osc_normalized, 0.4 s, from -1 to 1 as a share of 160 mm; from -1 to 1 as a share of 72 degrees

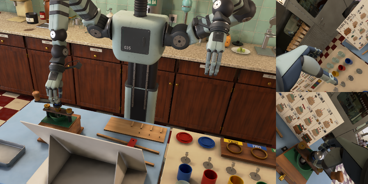R 462 -247 203, -1 0 -100, 100 10 -1, 33, tips 13 16 105, 20 62 106, 6 62 105, -8 34 55. L 438 344 445, 0 0 -100, -100 0 0, 81, tips 13 10 103, 18 -89 104, 3 -89 105, -11 -90 102. Base. Camera 1241 282 776, -84 -19 -51, -25 97 6

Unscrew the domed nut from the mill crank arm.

[0.000, -0.007, 0.004, -0.009, 0.006, -0.523, 0.18, 0.000, 0.000, 0.000, 0.000, 0.000, 0.000, 0.000, 0.000, 0.000, 0.000, 0.000, 0.000, 0.000, 0.003, -0.001, 0.000, 0.000, 0.000, -1.00, 0.000, 0.000, 0.000, 0.000, 0.000, 0.000, 0.000, 0.000, 0.000, 0.000, 0.000, 0.000, 0.000, 0.000, 0.000]
